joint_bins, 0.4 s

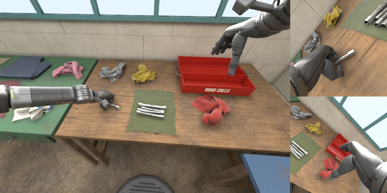R joints 97 53 -59 113 -104 98 -131, 459 -222 1153, 0 0 -100, 99 10 0, 96, tips 15 -12 123, 21 106 124, 4 106 125, -13 107 122, -28 104 102. L joints 92 54 -122 100 49 -29 54, 512 252 795, 0 0 -100, -94 35 0, 13, tips 17 -27 106, 18 -67 107, 6 -43 74, -10 -40 66, -21 -39 60. Torso joints 283. Base. Head 4 46. Camera 96 6 1371, 66 5 -75, 7 -100 0

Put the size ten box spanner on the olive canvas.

128 128 128 128 128 128 128 255 128 128 128 128 128 128 128 128 128 128 128 128 128 128 128 128 128 128 128 127 128 129 12 128 126 128 128 133 128 128 128 128 128 128 128 128 128 128 128 128 128 128 128 128
